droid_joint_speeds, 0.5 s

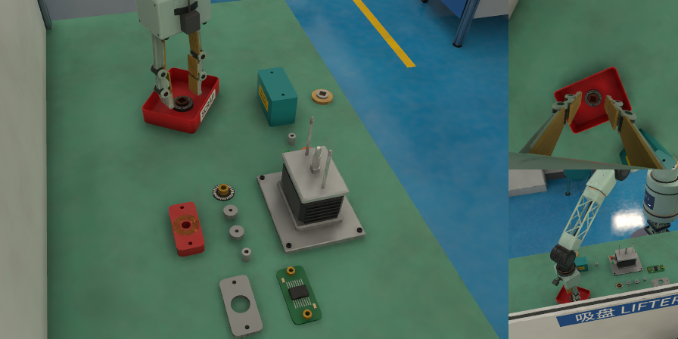R joints -29 66 59 0 55 -162, 928 497 48, 0 0 -100, 20 -98 0, 61. Torso joints 166. Base. Camera 102 818 732, 58 -36 -73, -50 -87 3

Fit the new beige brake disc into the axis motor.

[0.06, -0.26, 0.29, 0.00, -0.02, 0.37, 0.65, 0.000, 0.000, 0.000, 0.000]
